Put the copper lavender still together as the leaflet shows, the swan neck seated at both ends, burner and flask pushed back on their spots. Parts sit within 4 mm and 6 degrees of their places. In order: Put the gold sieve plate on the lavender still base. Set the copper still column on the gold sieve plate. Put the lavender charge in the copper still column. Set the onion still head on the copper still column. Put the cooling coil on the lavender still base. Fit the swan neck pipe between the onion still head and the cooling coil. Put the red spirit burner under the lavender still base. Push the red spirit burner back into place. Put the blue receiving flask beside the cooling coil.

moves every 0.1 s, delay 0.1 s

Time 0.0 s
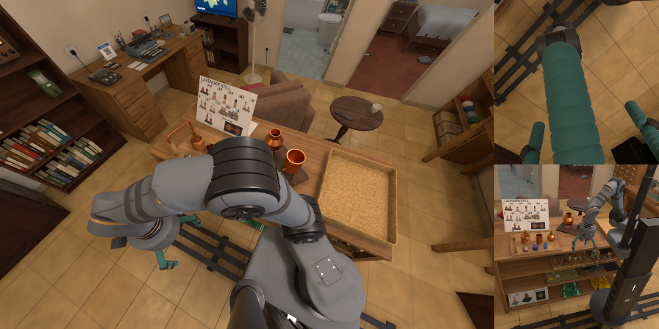C559 R445650271500600500590500457128e498552275

hold
B500503500
B500510500
B500520500
B500530500
B500539500
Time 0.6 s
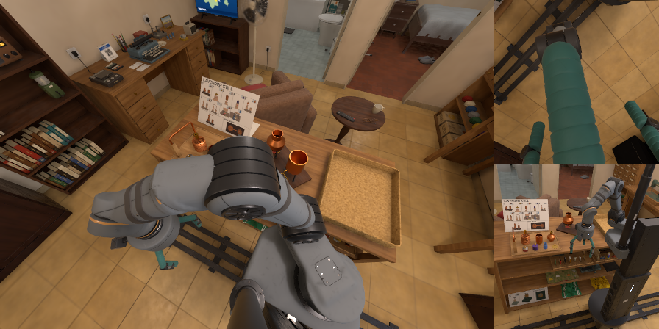C559 R444650271500600500590500457128e497552275

B500548500
B500555500
B500560501
B500564501
B500567500
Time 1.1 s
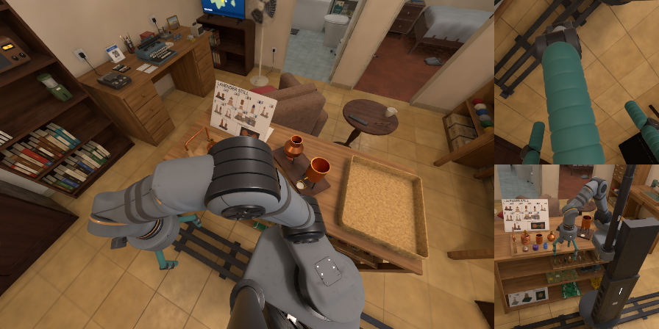C559 R445650271500600500590500457128e498552275

B500569500
B500569500
B500568500
B500564500
B500559501
